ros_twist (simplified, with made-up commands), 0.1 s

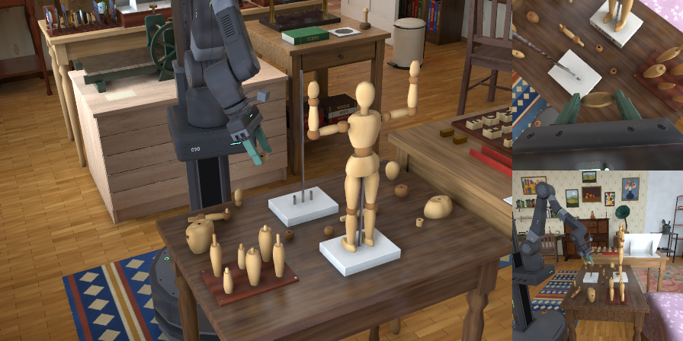R 517 63 946, 24 37 -90, 84 -55 0, 58. Base. Camera 1894 -256 1638, -87 19 -46, 24 97 -5

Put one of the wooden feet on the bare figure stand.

twist: {linear: {x: -0.049, y: 0.134, z: -0.176}, angular: {x: 0.08, y: -0.04, z: 1.23}}
gripper: {position: 0.054}
cmd_vel: {linear: {x: 0.000, y: 0.000}, angular: {z: 0.00}}
